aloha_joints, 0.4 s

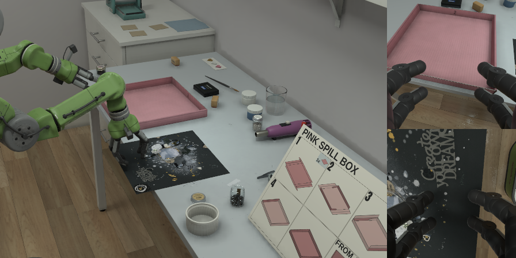R joints -20 -15 39 77 140 110 -15, 475 -72 791, 21 -1 -98, -98 2 -21, 40, tips 18 -28 147, 18 28 147, -18 28 147, -18 -28 146. L joints 5 -61 49 110 158 50 -93, 441 253 919, 80 17 -57, 21 -98 0, 60, tips 18 38 147, 18 -38 147, -18 -38 147, -18 38 147. Torso joints 725. Base. Camera 61 -1433 1651, 37 80 -48, 91 -41 1
[0.085, -1.067, 0.854, 1.916, 2.766, 0.876, -1.623, 0.48, 0.018, 0.038, 0.147, 0.018, -0.038, 0.147, -0.018, -0.038, 0.147, -0.018, 0.038, 0.147, -0.356, -0.259, 0.686, 1.346, 2.436, 1.926, -0.256, 0.31, 0.018, -0.028, 0.147, 0.018, 0.028, 0.147, -0.018, 0.028, 0.147, -0.018, -0.028, 0.146, 0.725, 0.000, 0.000, 0.000]

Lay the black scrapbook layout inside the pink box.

[0.084, -1.066, 0.854, 1.916, 2.765, 0.876, -1.622, 0.48, 0.018, 0.038, 0.147, 0.018, -0.038, 0.147, -0.018, -0.038, 0.147, -0.018, 0.038, 0.147, -0.470, -0.476, 0.600, 1.623, 2.438, 1.545, 0.056, 0.38, 0.018, -0.033, 0.147, 0.018, 0.033, 0.147, -0.018, 0.033, 0.147, -0.018, -0.033, 0.146, 0.725, 0.000, 0.000, 0.000]
